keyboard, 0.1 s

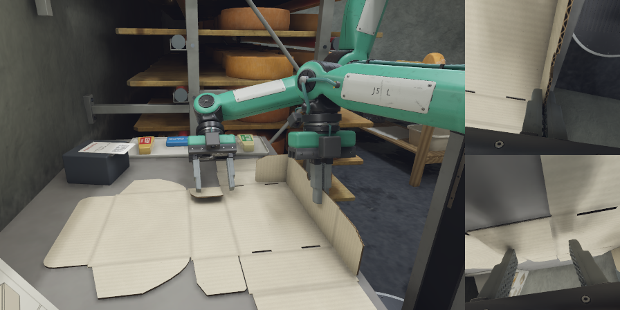R -35 308 614, 12 62 -77, 99 0 15, 62. L 167 274 505, 4 97 -26, 99 0 15, 3. Base. Camera 337, 0 36 93, 100 -1 0

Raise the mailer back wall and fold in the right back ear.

R> a4 r10 w4 k5 e1 l3 z26 L> x3
